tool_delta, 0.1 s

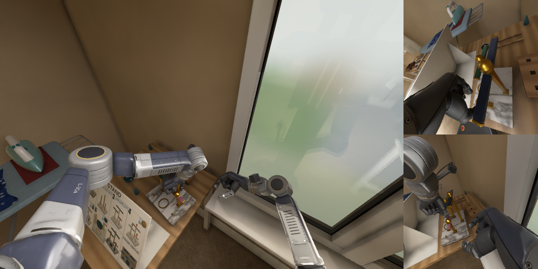R 72 591 351, -73 64 -22, -28 0 96, 20, tips 15 22 124, 15 71 125, 6 43 74, -10 40 66, -22 39 60. L -120 627 382, 6 100 -1, 100 -6 -3, 20, tips 15 -22 124, 15 -71 125, 6 -43 74, -10 -40 66, -21 -39 59. Base. Head 4 39. Camera 1543, 0 63 77, 100 0 0

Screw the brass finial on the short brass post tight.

R504522539498519501501t500500500i500500500m500500499l501500499 L500500501499500499497t500501500i500499500m500500501r500500501l500500501
